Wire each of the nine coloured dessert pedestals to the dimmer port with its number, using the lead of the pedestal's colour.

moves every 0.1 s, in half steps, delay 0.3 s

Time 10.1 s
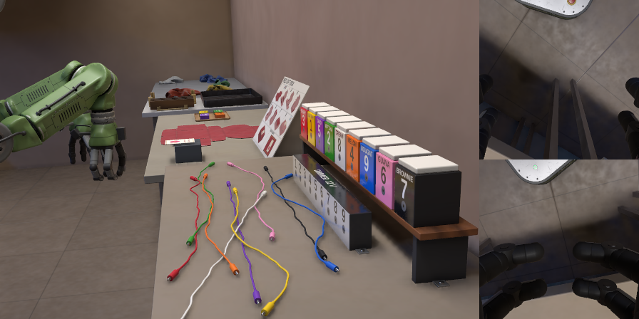C514 R418591571501600500512500599023t518481631i518519630m482519630r482481630e367552519 L390591624501600500433500574124t518570647i518430647m482430647r482570647e319551609

B557471467
B559470466
B560469465
B561469464
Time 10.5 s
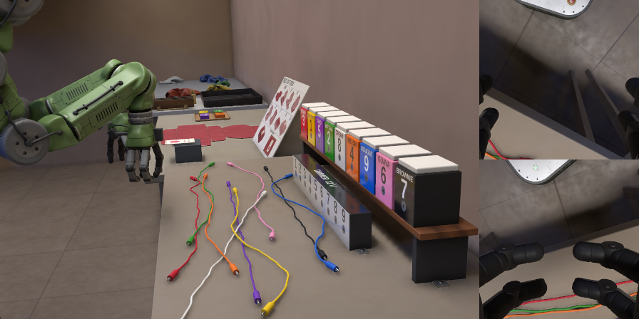C514 R445591563500600499521500598023t518481631i518519630m482519630r482481630e388552516 L422591618501600500439500580124t518570647i518430647m482430647r482570647e349551610

B561469464
B559470466
B556471468
L496498498 B552474470
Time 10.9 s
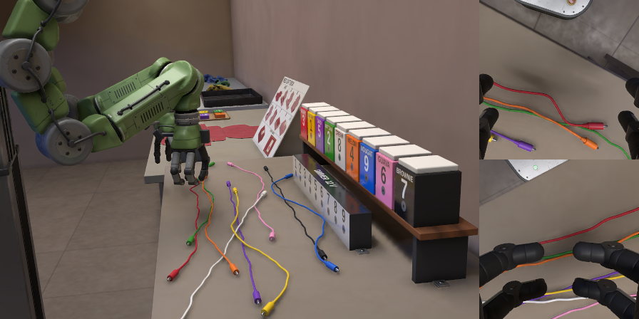C514 R475592550500600499531500595023t518481631i518519630m482519630r482481630e413552510 L458592608500600500448500586124t518570647i518430647m482430647r482570647e383551608

B547477472
B541480476
B535482480
B528486483
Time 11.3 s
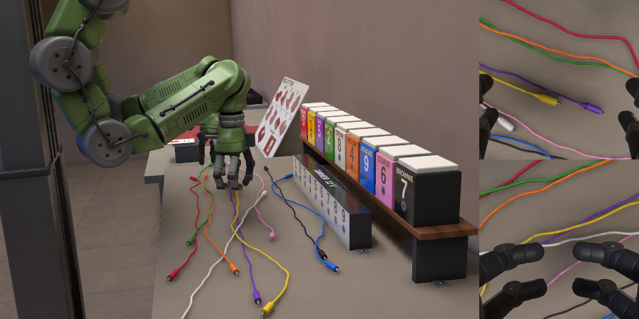C514 R499592536500600500540500592023t518481631i518519630m482519630r482481630e434552502 L488592595500600500456500590124t518570647i518430647m482430647r482570647e413551602

B521490487
B513494492
hold
hold
